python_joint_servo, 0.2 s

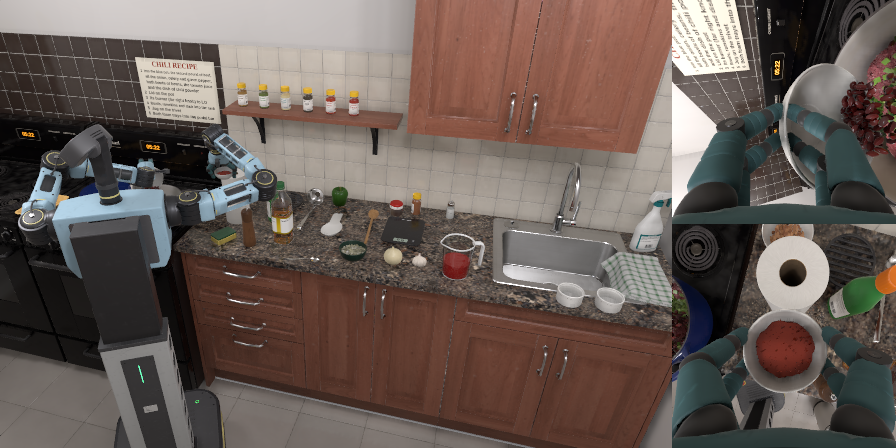R joints 96 79 -70 116 -97 97 -41, 470 -371 279, 41 -11 -91, -25 -97 0, 70, tips 19 -41 131, 19 45 131, -19 44 131, -19 -42 131. L joints 112 1 -112 93 -146 82 -74, 605 -57 276, 97 6 -24, -24 6 -97, 0, tips 18 8 130, 19 -5 130, -19 -8 129, -19 6 130. Torso joints 766. Base. Camera -1511 -342 1161, 83 -22 -51, -25 -97 0
right.servo_j([1.683, 1.386, -1.216, 2.025, -1.690, 1.700, -0.720])
right.gripper.move(0.070)
right.move_thumb(0.019, -0.041, 0.131)
right.move_index(0.019, 0.045, 0.131)
right.move_middle(-0.019, 0.044, 0.131)
right.move_ring(-0.019, -0.042, 0.131)
left.servo_j([1.959, 0.014, -1.958, 1.620, -2.540, 1.437, -1.291])
left.gripper.move(0.000)
left.move_thumb(0.018, 0.008, 0.130)
left.move_index(0.019, -0.005, 0.130)
left.move_middle(-0.019, -0.008, 0.129)
left.move_ring(-0.019, 0.006, 0.130)
torso.move(0.766)
base.move(0.000, 0.000, 0.000)

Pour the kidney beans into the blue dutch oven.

right.servo_j([1.683, 1.387, -1.215, 2.026, -1.690, 1.701, -0.719])
right.gripper.move(0.055)
right.move_thumb(0.019, -0.013, 0.126)
right.move_index(0.023, 0.000, 0.119)
right.move_middle(-0.015, 0.000, 0.119)
right.move_ring(-0.015, 0.001, 0.119)
left.servo_j([1.968, -0.014, -2.031, 1.695, -2.656, 1.489, -1.234])
left.move_thumb(0.018, -0.017, 0.115)
left.move_index(0.019, 0.028, 0.104)
left.move_middle(-0.019, 0.026, 0.105)
left.move_ring(-0.019, -0.029, 0.103)
